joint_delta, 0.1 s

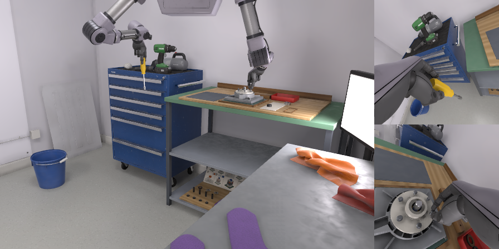R joints -6 18 101 37 -61 -25, 441 -306 946, 0 7 -100, 90 43 3, 0, tips 14 37 124, 21 55 125, 5 45 65, -12 43 57, -28 39 52. L joints -36 40 139 7 -67 44, 321 361 1088, 0 0 -100, -98 -17 0, 20, tips 15 -28 124, 22 -63 125, 5 -62 125, -12 -43 56, -28 -40 50. Torso joints 663. Base. Camera -1446 -301 1243, 94 20 -29, 21 -98 1

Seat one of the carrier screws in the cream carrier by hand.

R500498497499502498500t502506498i500494498m500500500r500500500l500499501 L499502500500501503485t506462483i498522491m500516492r500500500l500500500 B500500500
